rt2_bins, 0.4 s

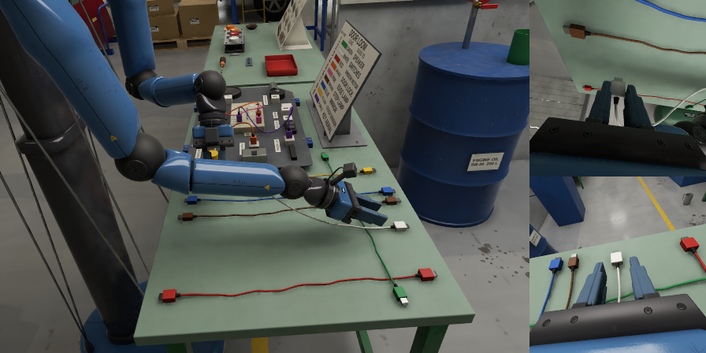R 682 -146 58, 89 6 -45, 7 -100 0, 37. L 301 -82 122, 5 -58 -81, 100 9 0, 23. Base. Camera 469 -830 634, -5 82 -56, 100 4 -4

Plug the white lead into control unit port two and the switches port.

0 156 133 114 127 149 130 155 128 128 128 128 128 128 255 128 128 128
